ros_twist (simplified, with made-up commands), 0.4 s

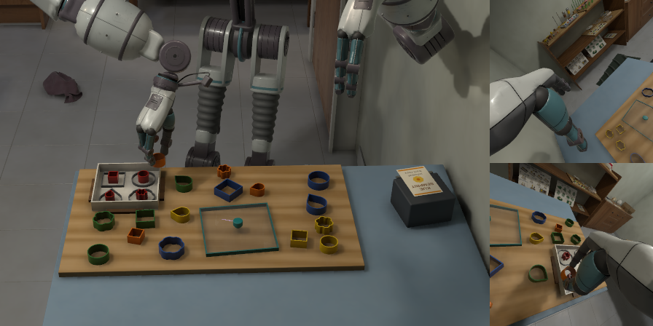R 571 -45 882, 1 0 -100, 95 -31 0, 17, tips 21 32 153, 23 84 155, 9 55 81. L 714 440 1279, 0 0 -100, -100 0 0, 119, tips 21 13 152, 30 -130 154, 6 -130 154. Base. Camera 2160 613 2077, -79 -21 -58, -27 96 1

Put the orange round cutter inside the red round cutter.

right_twist: {linear: {x: 0.022, y: -0.080, z: -0.039}, angular: {x: -0.02, y: 0.00, z: 0.05}}
right_gripper: {position: 0.002}
right_thumb: {thumb_x: 0.000, thumb_y: 0.000, thumb_z: 0.000}
right_index: {index_x: 0.000, index_y: 0.000, index_z: 0.000}
right_middle: {middle_x: 0.000, middle_y: 0.000, middle_z: 0.000}
left_twist: {linear: {x: 0.000, y: 0.000, z: 0.000}, angular: {x: 0.00, y: 0.00, z: 0.00}}
left_gripper: {position: 0.119}
left_thumb: {thumb_x: 0.000, thumb_y: 0.000, thumb_z: 0.000}
left_index: {index_x: 0.000, index_y: 0.000, index_z: 0.000}
left_middle: {middle_x: 0.000, middle_y: 0.000, middle_z: 0.000}
cmd_vel: {linear: {x: 0.000, y: 0.000}, angular: {z: 0.000}}
